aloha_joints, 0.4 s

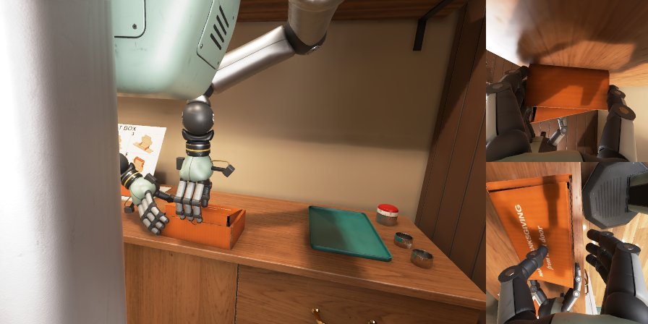R joints 91 10 -121 116 -63 -15 23, 372 -33 94, 6 0 -100, -98 19 -6, 61, tips 0 -41 145, 23 39 147, 0 38 147, -23 39 146. L joints 69 42 -120 89 -11 30 -49, 439 62 37, -13 -81 -57, 99 -16 0, 122, tips 0 74 145, 23 -65 147, 0 -65 147, -23 -66 147. Torso joints 833. Base. Camera -232 -190 354, 98 7 -21, 9 -99 6
[1.196, 0.734, -2.093, 1.547, -0.196, 0.524, -0.860, 0.97, 0.000, 0.074, 0.145, 0.023, -0.065, 0.147, 0.000, -0.065, 0.147, -0.023, -0.066, 0.147, 1.597, 0.177, -2.105, 2.020, -1.093, -0.258, 0.405, 0.49, 0.000, -0.041, 0.145, 0.023, 0.039, 0.147, 0.000, 0.038, 0.147, -0.023, 0.039, 0.146, 0.833, 0.000, 0.000, 0.000]

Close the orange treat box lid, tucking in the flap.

[1.192, 0.736, -2.093, 1.549, -0.188, 0.520, -0.869, 0.98, 0.000, 0.076, 0.145, 0.023, -0.066, 0.147, 0.000, -0.066, 0.147, -0.023, -0.067, 0.147, 1.596, 0.178, -2.105, 2.020, -1.092, -0.257, 0.404, 0.48, 0.000, -0.039, 0.145, 0.023, 0.039, 0.147, 0.000, 0.039, 0.147, -0.023, 0.039, 0.146, 0.833, 0.000, 0.000, 0.000]
